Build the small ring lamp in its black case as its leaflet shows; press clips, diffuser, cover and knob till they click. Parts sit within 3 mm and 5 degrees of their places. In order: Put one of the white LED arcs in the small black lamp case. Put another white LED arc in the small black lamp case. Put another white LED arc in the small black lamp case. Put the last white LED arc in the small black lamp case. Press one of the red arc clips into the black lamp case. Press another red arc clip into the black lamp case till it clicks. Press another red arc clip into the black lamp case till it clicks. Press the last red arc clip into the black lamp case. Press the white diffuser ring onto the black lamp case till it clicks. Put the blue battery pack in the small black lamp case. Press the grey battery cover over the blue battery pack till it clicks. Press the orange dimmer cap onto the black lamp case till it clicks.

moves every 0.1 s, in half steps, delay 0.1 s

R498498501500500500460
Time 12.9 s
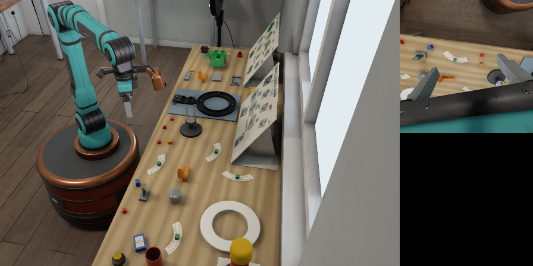C541 R437696507500600500483500599110

R502506499501502497460
R510518494501506493460
R523538487501514487460
R534558478502520478460
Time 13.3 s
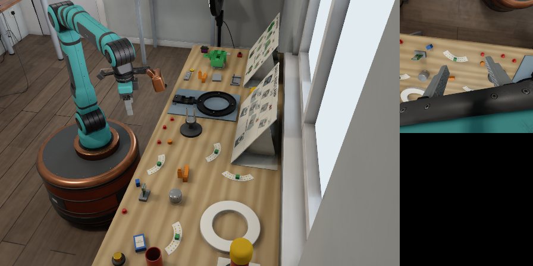C541 R438698507502600501485500599059

R544574471502524473478
R550586469501528470500
R554590468498530468500
R554590468497530467500
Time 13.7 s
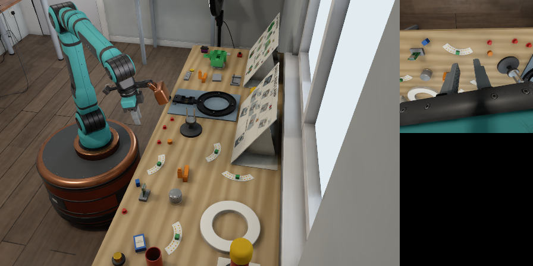C541 R446711502517599501500499600027

R554590468495530465500
R553592466495530465500
R551594466493530466500
R547596468493530466500
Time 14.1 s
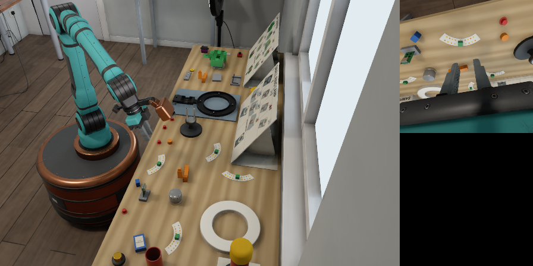C541 R456729495537593493519500598027

R539596474491530467500
R529594480490530470500
R517582489490524476500
R509566494491518482500
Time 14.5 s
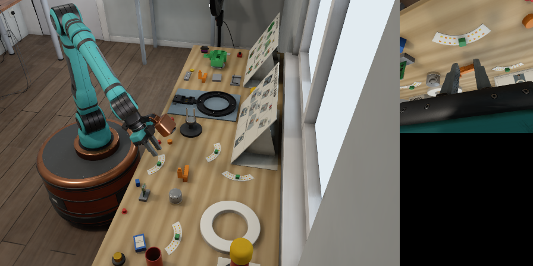C541 R462743491549586483534499594027

R501542497493512488500
hold
R498506501
hold
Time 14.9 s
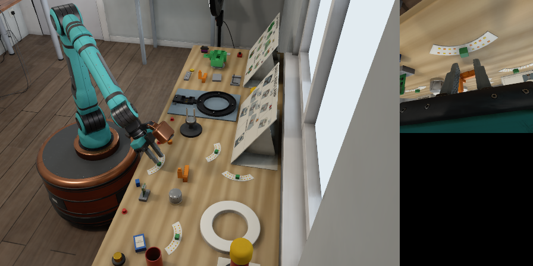C541 R463751491553582477540500592027

hold
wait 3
R496494501
hold
R497494503
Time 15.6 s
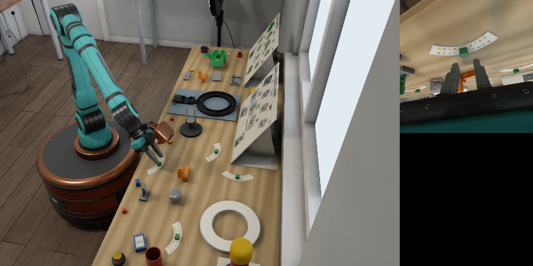C541 R463751491553581477540500592027

hold
hold
hold
R498510501
R498522501
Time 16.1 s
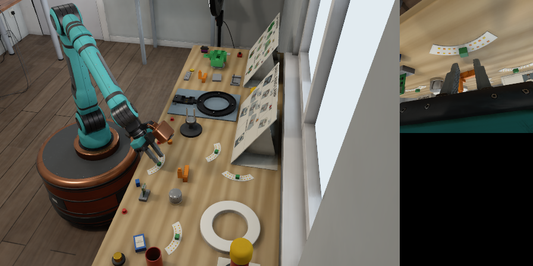C541 R463750491553582477540500592027

R497534499
R497532499
R498522501
R498510501
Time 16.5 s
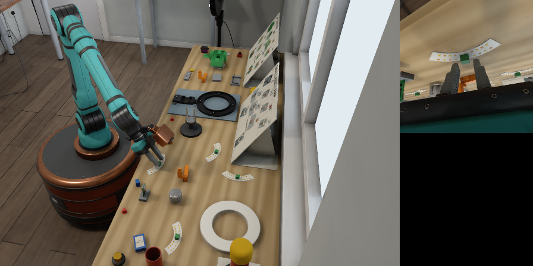C541 R463756491553581477540500592027

hold
R498498501
hold
hold
R498496501500500500473
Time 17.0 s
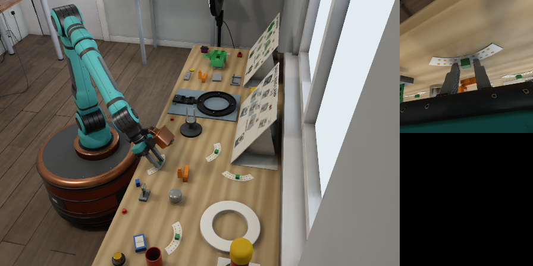C541 R463757491553582477540500592027

hold
hold
R499498503
R499490503
R499478503500498500500
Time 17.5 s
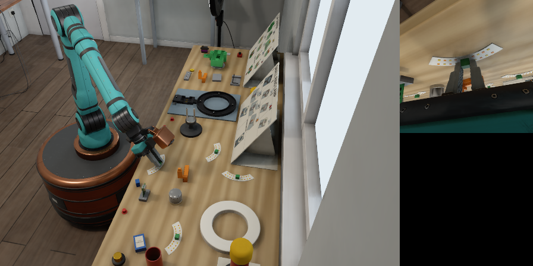C541 R463757491553582477540500592015

R503462507500496500500
R508450514500492500500
R511448522500490500500
R512454523500490500500
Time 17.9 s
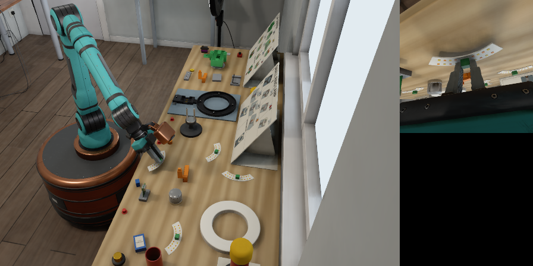C541 R464751492553582478537500593015

R510466520
hold
hold
hold
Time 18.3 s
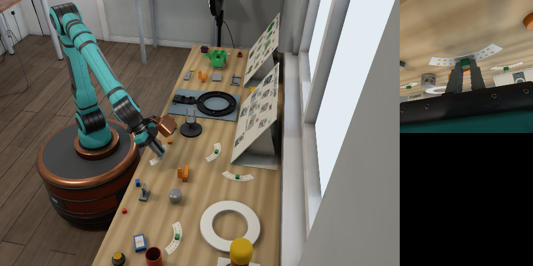C541 R466746495554582480534500594015

hold
R504482511499496498500
R514464524499492498500
R525438542500486500500
R536420557500482500500
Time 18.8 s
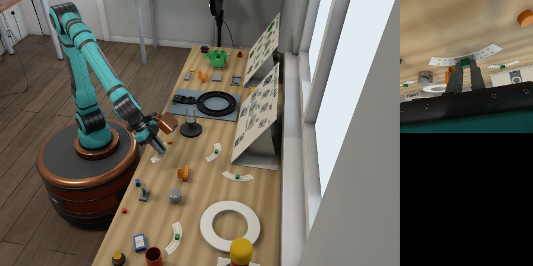C541 R467743497555581482532500595015

R546410572500480500500
R553410584500478500500
R562420596502476499500
R567436602502476499500
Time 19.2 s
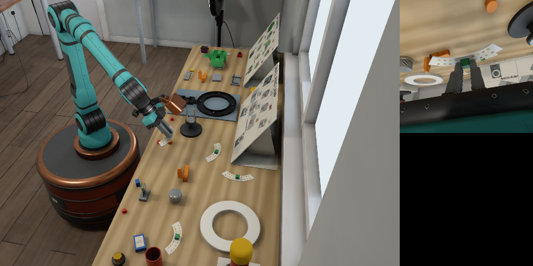C541 R475729509556582488520501598015

R572450609501476497500
R574462613501476497500
R574470615501474497500
R577480616502474499500
